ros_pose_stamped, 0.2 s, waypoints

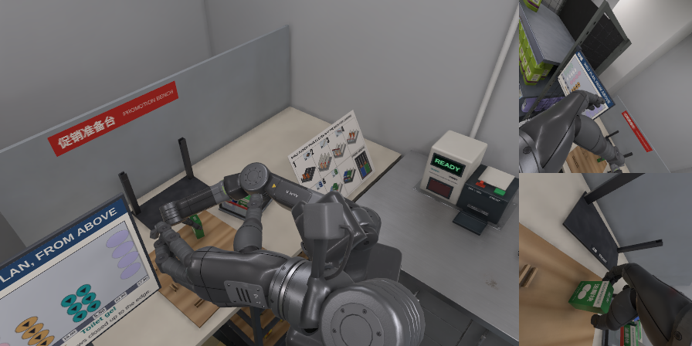R 612 -312 964, -30 -40 -87, 80 -60 -1, 64, tips 15 7 124, 24 86 125, 6 86 125, -10 40 66, -22 39 60. L 141 182 1667, 64 -75 -18, -74 -66 11, 96, tips 15 12 123, 21 -106 124, 4 -106 125, -13 -107 122, -28 -104 102. Base. Camera -58 431 1999, 35 -68 -65, -91 -41 -6
right_pose: {position: {x: 0.6124, y: -0.3124, z: 0.9636}, orientation: {x: 0.862, y: 0.435, z: -0.233, w: 0.113}}
right_gripper: {position: 0.0642}
right_thumb: {thumb_x: 0.0149, thumb_y: 0.0065, thumb_z: 0.1245}
right_index: {index_x: 0.0236, index_y: 0.0856, index_z: 0.1253}
right_middle: {middle_x: 0.0065, middle_y: 0.0859, middle_z: 0.1251}
right_ring: {ring_x: -0.0099, ring_y: 0.0400, ring_z: 0.0662}
right_little: {little_x: -0.0216, little_y: 0.0388, little_z: 0.0597}
left_pose: {position: {x: 0.1413, y: 0.1824, z: 1.6674}, orientation: {x: 0.714, y: -0.284, z: 0.566, w: 0.299}}
left_gripper: {position: 0.0960}
left_thumb: {thumb_x: 0.0150, thumb_y: 0.0120, thumb_z: 0.1231}
left_index: {index_x: 0.0211, index_y: -0.1057, index_z: 0.1242}
left_middle: {middle_x: 0.0040, middle_y: -0.1062, middle_z: 0.1253}
left_ring: {ring_x: -0.0125, ring_y: -0.1069, ring_z: 0.1216}
left_little: {little_x: -0.0281, little_y: -0.1044, little_z: 0.1022}
base: {forward: 0.0000, left: 0.0000, turn_left: 0.000}

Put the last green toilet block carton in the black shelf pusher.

right_pose: {position: {x: 0.6131, y: -0.3120, z: 0.9636}, orientation: {x: 0.862, y: 0.435, z: -0.234, w: 0.113}}
right_gripper: {position: 0.0512}
right_thumb: {thumb_x: 0.0149, thumb_y: 0.0126, thumb_z: 0.1245}
right_index: {index_x: 0.0236, index_y: 0.0776, index_z: 0.1253}
right_middle: {middle_x: 0.0064, middle_y: 0.0778, middle_z: 0.1251}
right_ring: {ring_x: -0.0100, ring_y: 0.0410, ring_z: 0.0661}
right_little: {little_x: -0.0214, little_y: 0.0388, little_z: 0.0597}
left_pose: {position: {x: 0.1410, y: 0.1821, z: 1.6675}, orientation: {x: 0.715, y: -0.283, z: 0.565, w: 0.299}}
left_thumb: {thumb_x: 0.0150, thumb_y: 0.0119, thumb_z: 0.1231}
left_middle: {middle_x: 0.0039, middle_y: -0.1062, middle_z: 0.1253}
base: {forward: -0.0001, left: -0.0006, turn_left: 0.000}
